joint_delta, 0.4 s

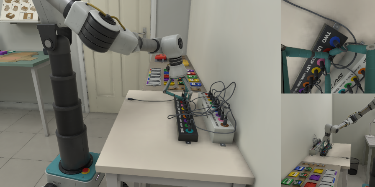R joints 53 10 -88 79 42 -73 66, 591 75 19, 24 4 -97, 96 15 24, 5, tips 0 -5 163, 10 4 168, -10 4 168. Torso joints 514. Base. Camera 611 -817 426, -23 90 -38, 97 25 0

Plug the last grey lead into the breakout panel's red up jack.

R512493510492535478482514t500489505i503504500m496503499 B500500500
